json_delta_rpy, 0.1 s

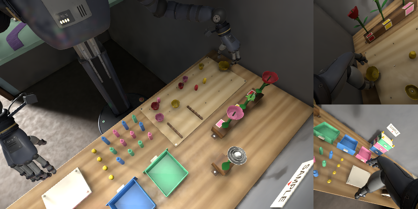R 430 -310 214, 0 0 -100, 100 0 0, 96, tips 15 -12 123, 21 106 124, 4 106 125, -13 107 122, -28 104 102. L 374 582 68, 0 0 -100, -98 -20 0, 64, tips 15 -7 124, 24 -87 126, 6 -86 125, -10 -40 66, -21 -39 59. Base. Camera 772 -32 742, -48 21 -85, 54 84 -10

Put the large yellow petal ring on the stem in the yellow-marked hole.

{"left": {"position": {"x": 0.0, "y": 0.0, "z": -6.2}}}
